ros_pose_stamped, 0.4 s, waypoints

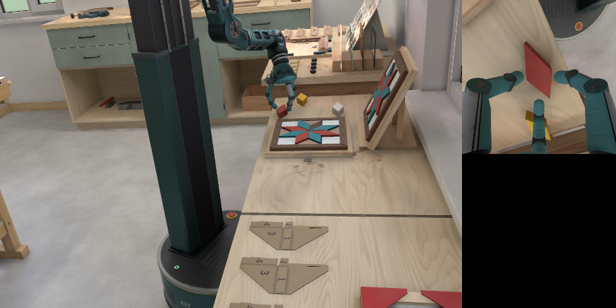R 179 265 32, 0 0 -100, -80 60 0, 54, tips 0 -35 152, 31 18 153, -31 18 152. Base. Camera 964 -1175 635, -53 73 -43, 83 55 -11
pose: {position: {x: 0.1790, y: 0.2650, z: 0.0324}, orientation: {x: 0.449, y: -0.894, z: 0.001, w: 0.002}}
gripper: {position: 0.0541}
thumb: {thumb_x: 0.0000, thumb_y: -0.0352, thumb_z: 0.1522}
index: {index_x: 0.0305, index_y: 0.0176, index_z: 0.1527}
middle: {middle_x: -0.0308, middle_y: 0.0178, middle_z: 0.1525}
base: {forward: 0.0000, left: 0.0000, turn_left: 0.000}

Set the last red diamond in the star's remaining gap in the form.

pose: {position: {x: 0.1789, y: 0.2651, z: 0.0282}, orientation: {x: 0.449, y: -0.894, z: -0.001, w: -0.001}}
gripper: {position: 0.0481}
thumb: {thumb_x: 0.0000, thumb_y: -0.0312, thumb_z: 0.1522}
index: {index_x: 0.0255, index_y: 0.0146, index_z: 0.1527}
middle: {middle_x: -0.0268, middle_y: 0.0158, middle_z: 0.1525}
base: {forward: 0.0002, left: 0.0000, turn_left: 0.000}
